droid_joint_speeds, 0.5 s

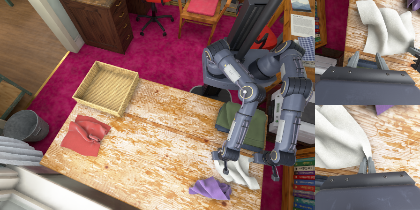R joints -22 86 -53 54 42 56 -16, 629 -152 785, 0 0 -100, 5 -100 0, 4. L joints -26 81 -37 45 19 65 2, 644 45 864, 0 0 -100, -10 -100 0, 50. Torso joints 565. Base. Camera 752 -482 1837, -41 -6 -91, -7 100 -4

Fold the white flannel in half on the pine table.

[0.00, 0.00, 0.00, 0.00, 0.00, 0.00, 0.00, 1.00, -0.04, 0.11, 0.10, 0.19, -0.04, -0.28, -0.23, 0.55, 0.000, 0.000, 0.000, 0.000]
